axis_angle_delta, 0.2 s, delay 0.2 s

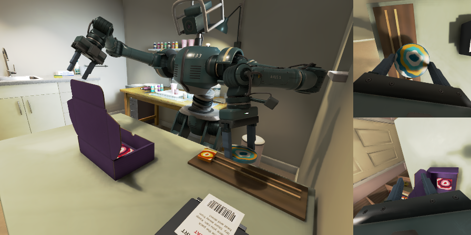R 608 -147 285, 57 2 -82, -82 -2 -57, 46. L 418 432 107, 9 23 -97, 95 -33 1, 88. Base. Camera 864 557 342, -73 -60 -32, -65 76 4

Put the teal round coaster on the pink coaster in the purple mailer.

right position: 0.0 0.0 0.0
left position: 4.6 -10.7 0.0; rotation: 0.00 0.01 -1.00 19.5; gripper: 8.2
base: 0.0 0.0 0.0
